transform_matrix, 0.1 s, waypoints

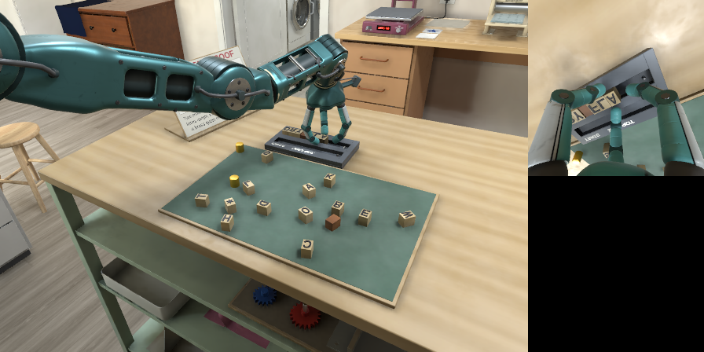R 709 -143 40, 7 -1 -100, -87 -49 -5, 39, tips 0 -27 152, 23 13 152, -26 15 152. Base. Camera -90 -481 494, 69 46 -55, 52 -85 -6
matrix: 0.489 -0.870 0.069 0.709 -0.871 -0.491 -0.015 -0.143 0.046 -0.053 -0.998 0.040; gripper: 0.039; thumb: 0.000 -0.027 0.152; index: 0.023 0.013 0.152; middle: -0.026 0.015 0.152
base: 0.000 0.000 0.000

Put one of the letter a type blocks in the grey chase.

matrix: 0.490 -0.869 0.064 0.709 -0.870 -0.492 -0.017 -0.143 0.046 -0.047 -0.998 0.042; gripper: 0.040; index: 0.023 0.014 0.152; middle: -0.028 0.016 0.154
